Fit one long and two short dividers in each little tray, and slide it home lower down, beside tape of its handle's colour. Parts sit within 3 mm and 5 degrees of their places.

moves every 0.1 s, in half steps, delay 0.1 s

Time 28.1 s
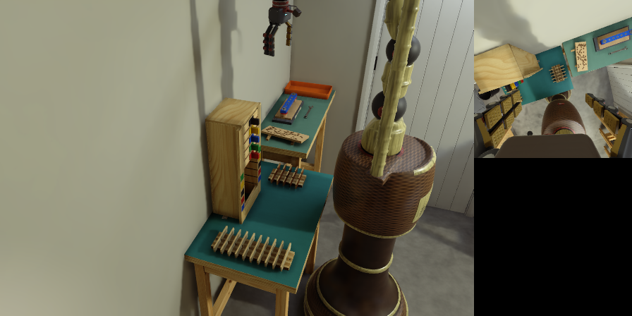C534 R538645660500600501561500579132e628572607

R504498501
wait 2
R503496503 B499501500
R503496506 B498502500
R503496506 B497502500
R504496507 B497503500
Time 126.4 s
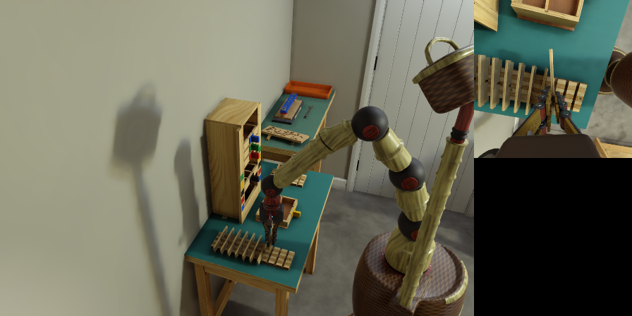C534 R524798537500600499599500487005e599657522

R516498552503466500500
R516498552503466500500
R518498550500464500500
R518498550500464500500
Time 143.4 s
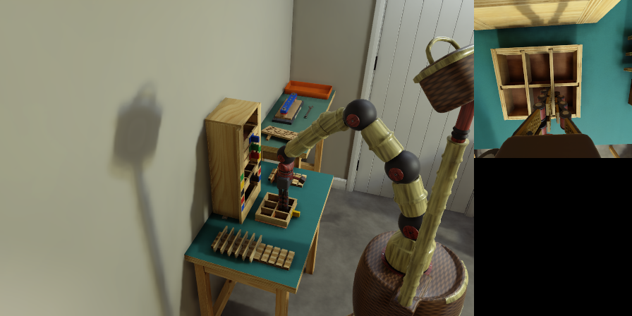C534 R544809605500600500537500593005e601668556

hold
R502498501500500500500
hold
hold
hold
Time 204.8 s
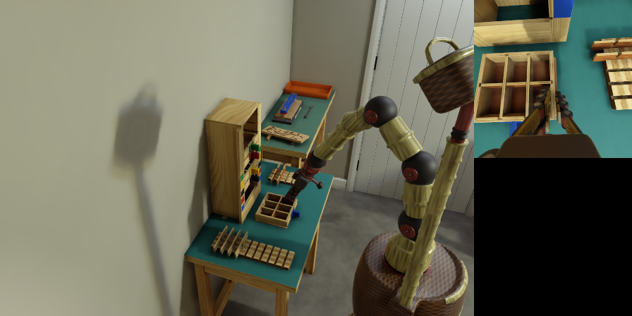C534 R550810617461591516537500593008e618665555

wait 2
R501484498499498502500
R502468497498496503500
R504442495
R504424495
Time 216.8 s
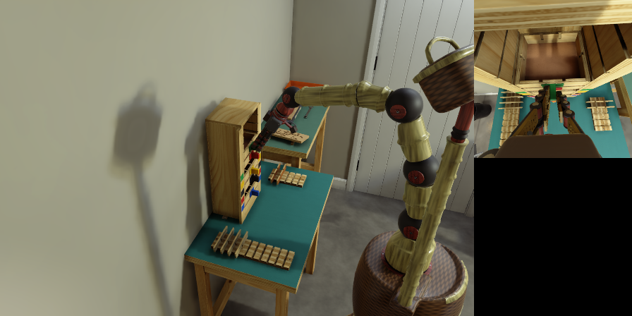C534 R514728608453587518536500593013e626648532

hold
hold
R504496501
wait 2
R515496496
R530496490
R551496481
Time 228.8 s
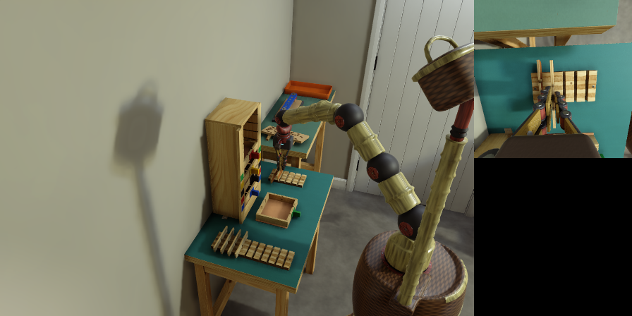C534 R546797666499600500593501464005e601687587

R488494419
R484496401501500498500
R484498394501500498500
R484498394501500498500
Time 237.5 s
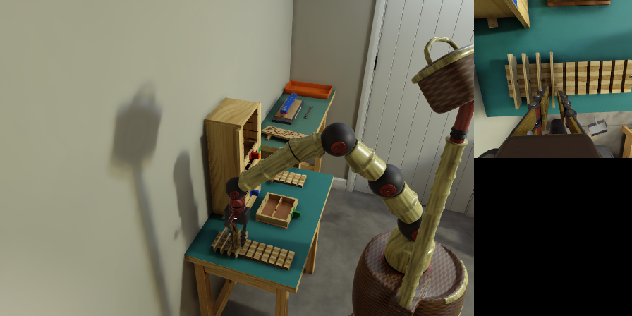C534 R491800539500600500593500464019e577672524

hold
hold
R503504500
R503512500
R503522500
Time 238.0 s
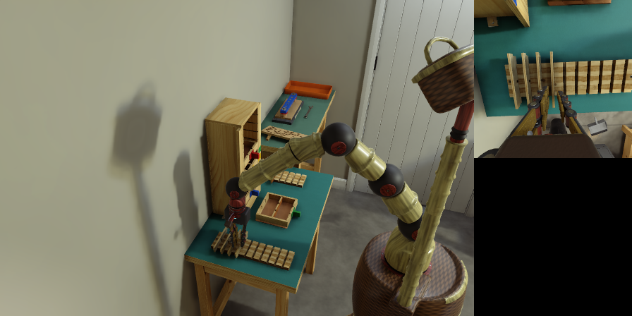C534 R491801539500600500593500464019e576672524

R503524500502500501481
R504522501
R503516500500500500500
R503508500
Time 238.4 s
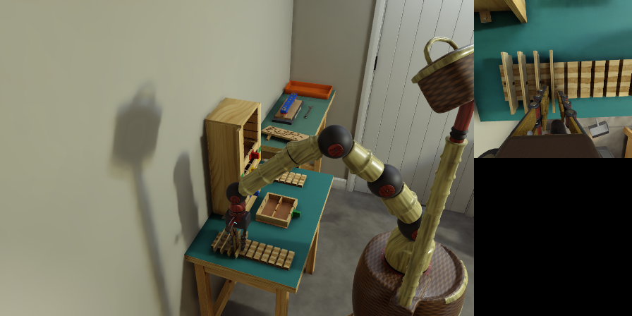C534 R491807539500600500593501464019e574674524

hold
hold
hold
hold
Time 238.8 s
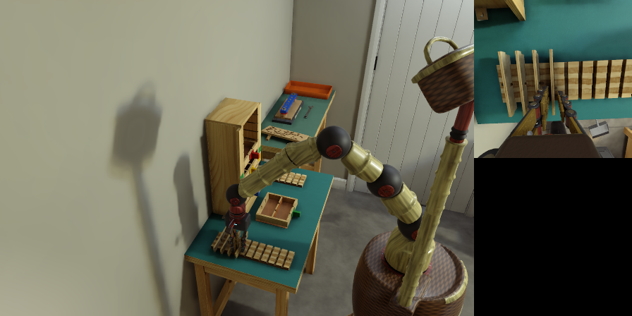C534 R491808539500600500593500464018e574675525

hold
hold
hold
R502484501
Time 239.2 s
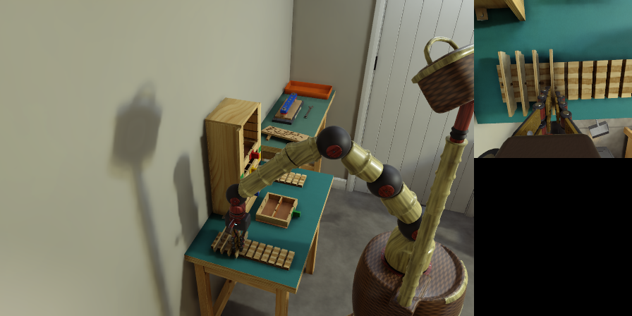C534 R491808539500600500593500464005e574675525

R503470502
R503452502500498500500
R508446506500494500500
R519460519500484500500
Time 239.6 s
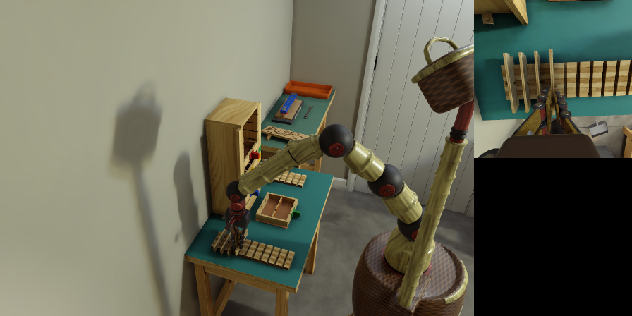C534 R491803539500600500593500464005e576673524

R532482531500474500500
R537494540500468500500
R538496543500466500500
R541498543500466500500
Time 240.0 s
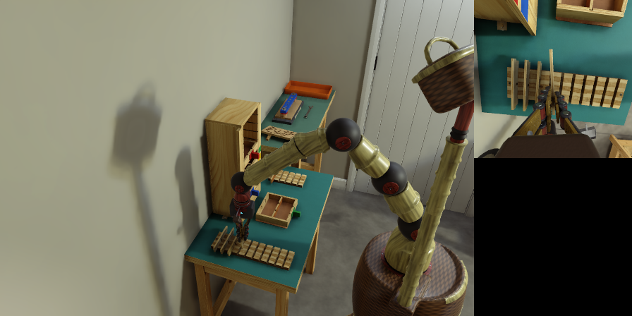C534 R497798545500600500598500481005e581669527

R541496543500466500500
R541496543500464500500
R539498541501464498500
R541500543501464498500
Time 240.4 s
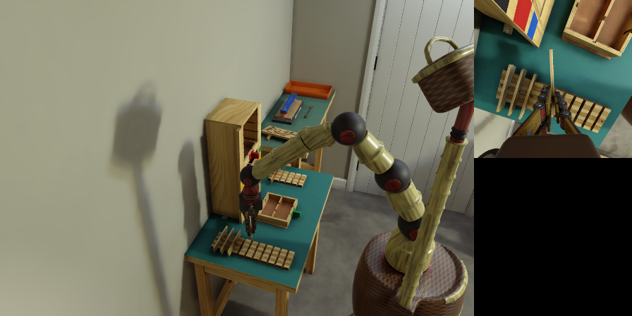C534 R505798554499600500600501508005e586666531

R539498541500464500500
R541496543500466500500
R540496544500466500500
R541498543500464500500
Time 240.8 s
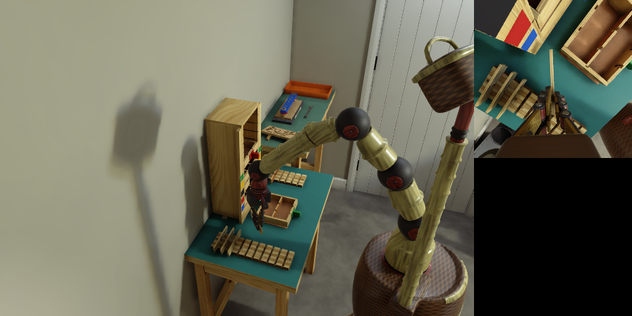C534 R513798564500600500594500535005e590664535

R541500543500464500500
R539498541500464500500
R539498541500464500500
R541498543503466500500
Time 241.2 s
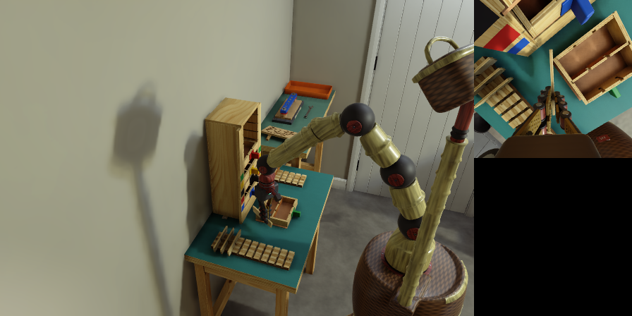C534 R522799573500600499581501559005e595662539

R541498543503466500500
R539498541500464500500
R541498543500464500500
R541498543500464500500
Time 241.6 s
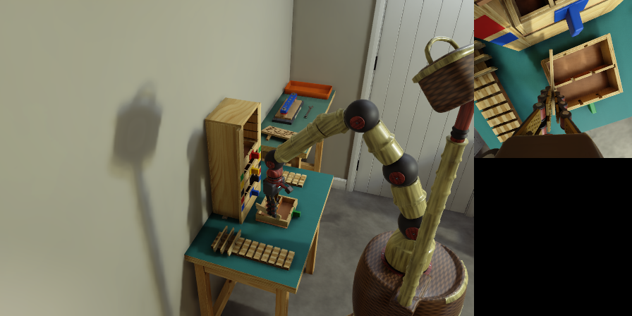C534 R530799582500600500562501578005e599661543

R539496541500466500500
R532498534500472500500
R522498524501480498500
R512498511501490498500
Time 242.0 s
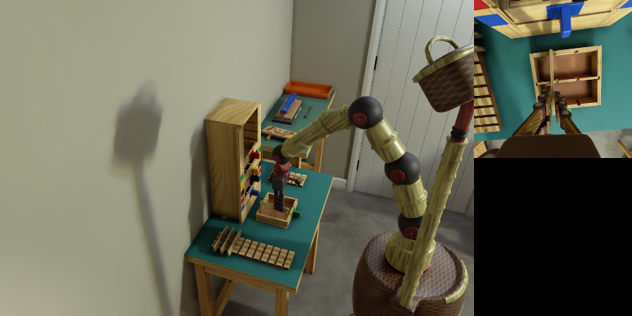C534 R538799591499600499541501591005e602661547

hold
hold
hold
R504500501
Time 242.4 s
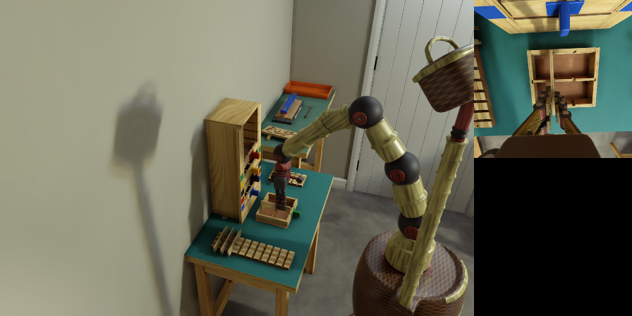C534 R539799592500600500537500593005e603661547

R504504501
R503506502
R502506501
R502508501
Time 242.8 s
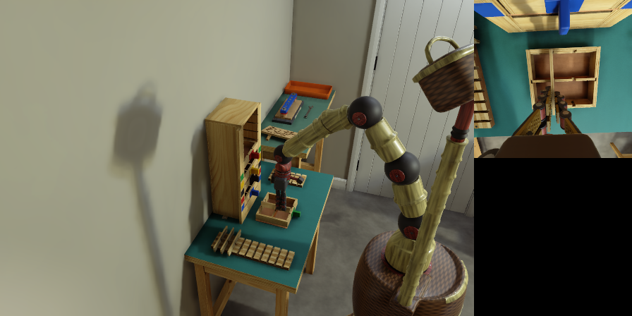C534 R539801593500600500537500593005e602661548

R502508501
R502506501
R503506500
R504510501
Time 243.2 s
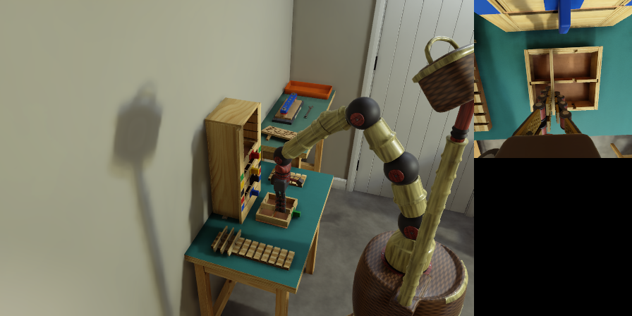C534 R539803593500600500537500593005e601662549

R503510500
R503510500
R503510500
R503512500
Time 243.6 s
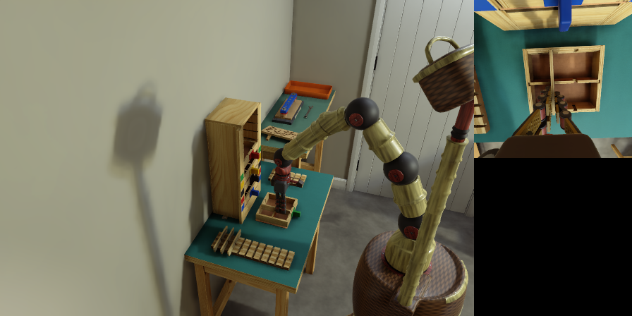C534 R539805593500600500537500593005e600663549

R503512500
R503512500
R503512500
R503512500
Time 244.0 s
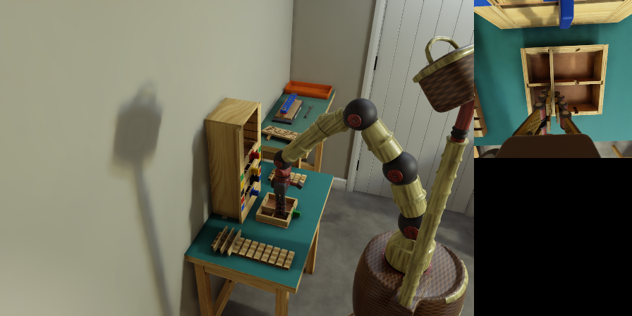C534 R539808593500600500537500593005e599664550

R503512500
R503510500
R504510498500500500500
hold
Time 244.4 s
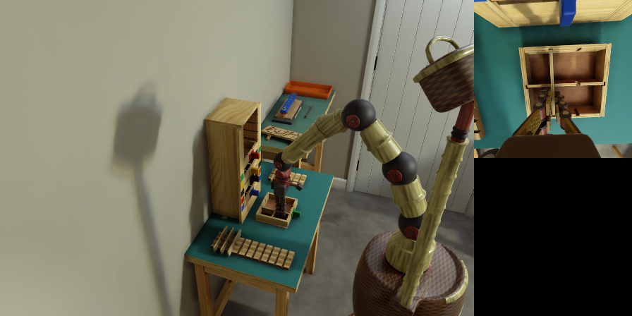C534 R539809593500600500537500593005e598665551

hold
R502498501
hold
hold
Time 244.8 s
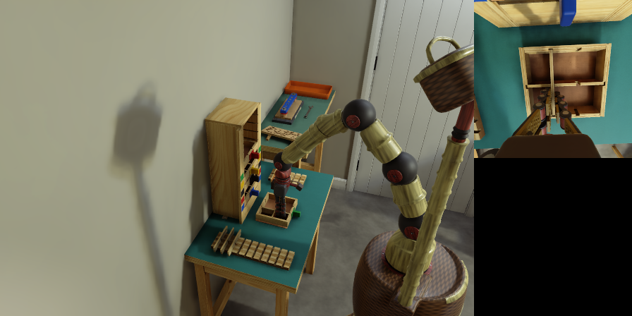C534 R539809593500600500537500593005e598665551

hold
R503496500
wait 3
R503496500500500500513
hold
hold
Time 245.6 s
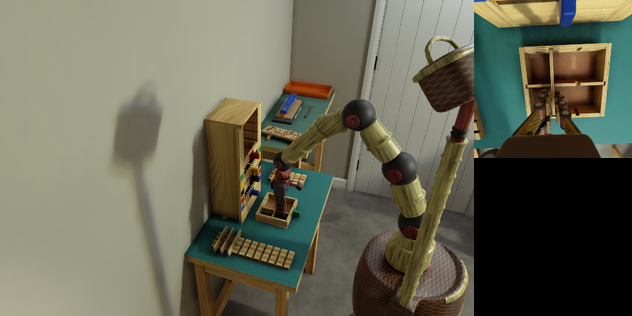C534 R539809593500600500537500593005e598665551

hold
hold
hold
hold
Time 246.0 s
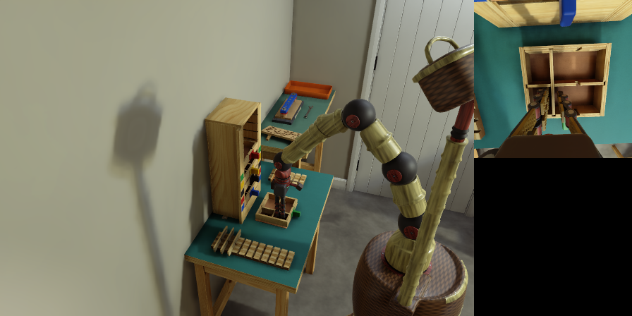C534 R539809593500600500537500593019e598665550

R503494500
R503488500
R501472498
R500452497500502500500
R490454487500512500500
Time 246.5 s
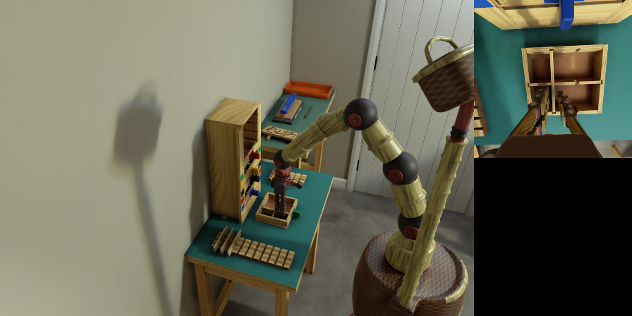C534 R539805593500600500537500593019e600664549

R475472474500524500500
R463488465500530500500
R457496461500534500500
R458498459500536500500
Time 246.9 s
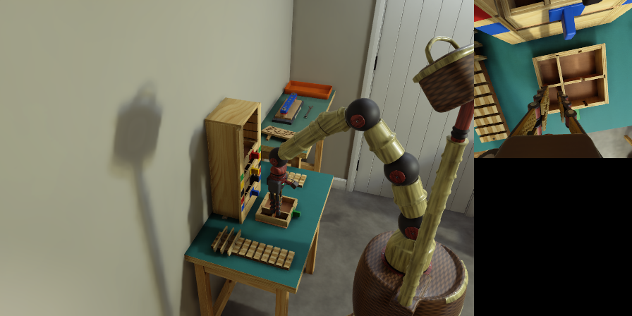C534 R533800587500600500553500585019e600662545

R460496460499536502500
R460496460499534502500
R461498459500534500500
R460498460500536500500
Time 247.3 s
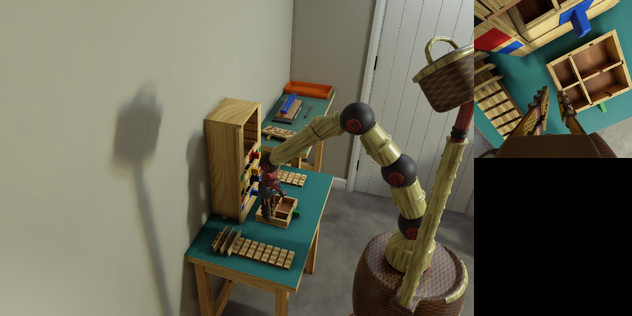C534 R523800578500600500574500567019e595663542

R457496461499536502500
R458496459499536502500
R460496460500536500500
R460498460502534501500
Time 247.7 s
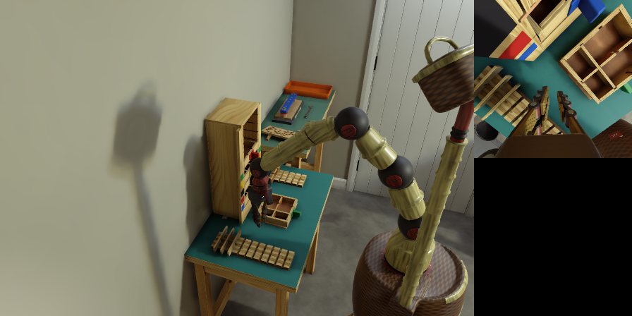C534 R514800570500600500588500547019e590666538

R460496460500534503500
R460498460499536502500
R460496460499536502500
R458496459500536500500
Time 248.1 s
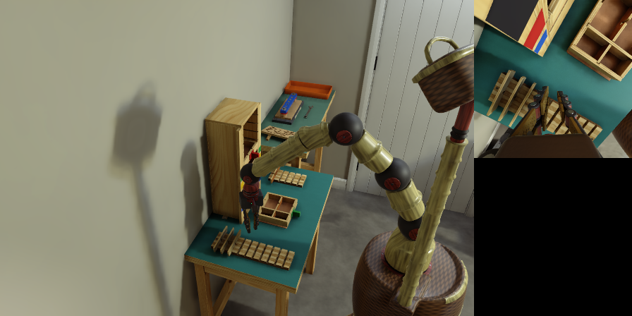C534 R504801560500600500598500519019e584668534

R458496459500536500500
R458496459499534502500
R459498462500534503500
R460496460500536503500
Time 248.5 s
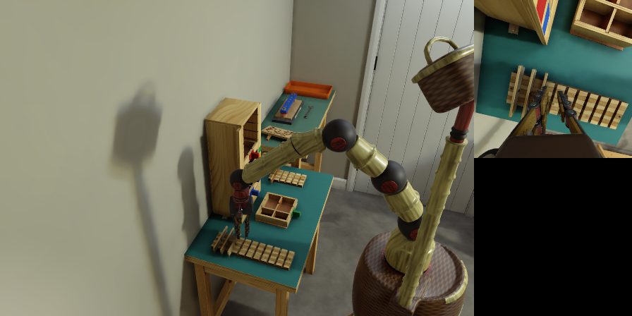C534 R494800551500600500600500492019e579672530

R460496460500536500500
R465496467500530500500
R475498474499522502500
R486496485499514502500
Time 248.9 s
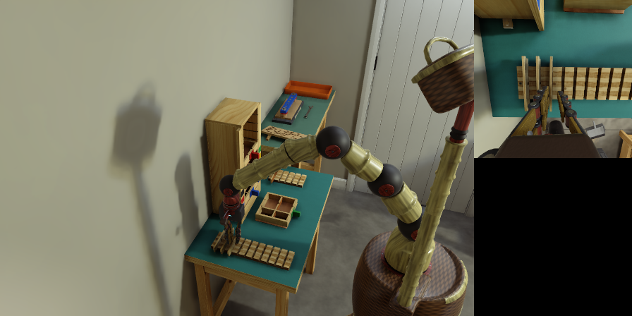C534 R485801543501600501595500468019e573676526

hold
hold
R504498501
R503504500
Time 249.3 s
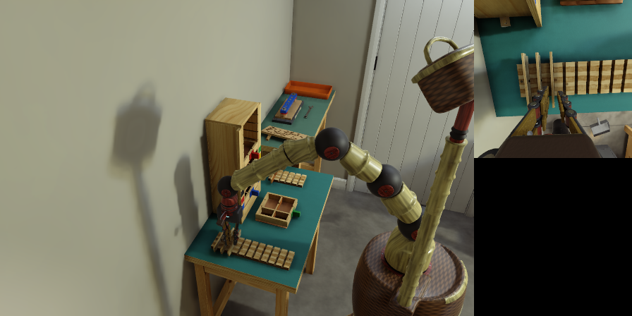C534 R484800542500600500593500464019e572677526

R503512500
R502522501
R502526501500500500481
R504522501
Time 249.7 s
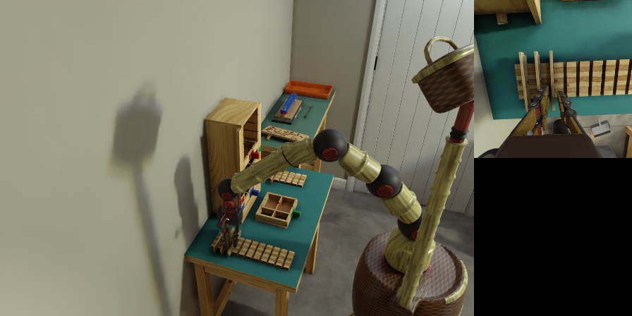C534 R484805542500600500593500464019e571679526

R504514501
R503506500
R503500500
hold
